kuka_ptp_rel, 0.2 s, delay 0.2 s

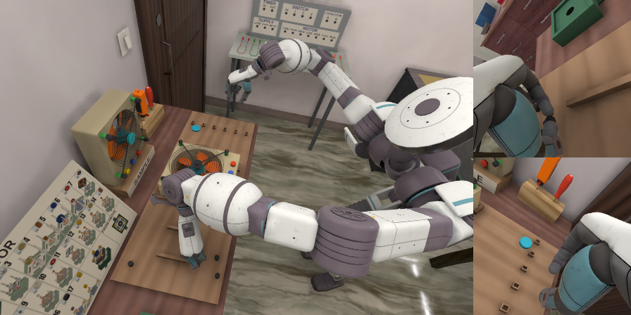R joints 152 88 -93 123 73 -87 53, 620 -490 1016, -1 -1 -100, 94 -35 0, 13, tips 22 34 153, 23 82 154, 9 54 93. L joints 148 11 -129 68 107 -106 128, 832 127 865, -30 1 -95, -1 -100 -1, 2, tips 24 -41 133, 27 -72 135, 9 -55 82. Torso joints 266. Base. Camera 860 443 1697, -20 -64 -74, -98 17 11

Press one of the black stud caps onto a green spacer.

R: GRIP(13.5)
L: PTP_REL {A1 2.14, A2 1.93, A3 0.18, A4 7.92, A5 -4.59, A6 4.77, A7 7.17}
L: GRIP(0.0)
L: SET_thumb({thumb_x 0.2, thumb_y -1.1, thumb_z -0.1})
L: SET_middle({middle_x 0.0, middle_y -1.0, middle_z -1.2})
